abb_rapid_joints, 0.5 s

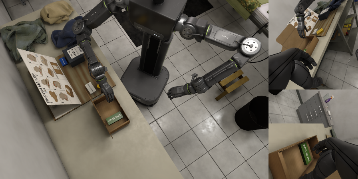R joints 49 39 -65 100 60 -50 -33, 532 -69 956, 35 -4 -93, 18 98 2, 69, tips 13 -2 104, 18 80 106, 3 80 105, -11 80 103, -22 78 90. L joints 20 101 -42 129 114 -36 -47, 350 299 1037, 0 -1 -100, -47 88 0, 30, tips 13 -18 104, 18 -61 106, 3 -61 105, -10 -61 102, -23 -63 92. Torso joints 827. Base. Camera 840 242 2189, -32 -14 -94, -47 88 3
T_ROB_R: MoveAbsJ [48.6,38.5,-64.7,100.4,59.7,-49.5,-33.0], vmax, fine, tool0;
T_ROB_R: g_MoveTo 69.1;
T_ROB_R: Set_thumb [12.9,-1.6,104.4];
T_ROB_R: Set_index [17.6,79.9,105.7];
T_ROB_R: Set_middle [3.4,80.4,105.3];
T_ROB_R: Set_ring [-10.9,80.2,102.6];
T_ROB_R: Set_little [-22.4,78.2,90.4];
T_ROB_L: MoveAbsJ [20.3,101.2,-42.5,128.6,113.6,-36.2,-47.0], vmax, fine, tool0;
T_ROB_L: g_MoveTo 30.4;
T_ROB_L: Set_thumb [12.9,-17.8,104.4];
T_ROB_L: Set_index [17.9,-60.8,105.6];
T_ROB_L: Set_middle [3.1,-60.9,105.0];
T_ROB_L: Set_ring [-10.4,-60.8,102.2];
T_ROB_L: Set_little [-23.1,-62.9,91.8];
Set_torso [827.0];
Set_base [0.0,0.0,0.0];

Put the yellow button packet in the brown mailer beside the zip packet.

T_ROB_R: MoveAbsJ [39.3,61.7,-65.0,111.9,86.1,-39.4,-76.0], vmax, fine, tool0;
T_ROB_R: g_MoveTo 69.0;
T_ROB_R: Set_thumb [13.0,-1.6,104.5];
T_ROB_R: Set_index [17.6,80.1,105.7];
T_ROB_R: Set_middle [3.4,80.6,105.3];
T_ROB_R: Set_ring [-10.8,80.4,102.5];
T_ROB_R: Set_little [-23.1,81.3,88.9];
T_ROB_L: MoveAbsJ [20.3,100.9,-42.3,128.3,113.5,-36.5,-47.0], vmax, fine, tool0;
T_ROB_L: g_MoveTo 30.0;
T_ROB_L: Set_thumb [13.0,-17.7,104.4];
T_ROB_L: Set_index [17.9,-60.1,105.6];
T_ROB_L: Set_ring [-10.4,-60.7,102.2];
T_ROB_L: Set_little [-22.8,-63.2,91.8];
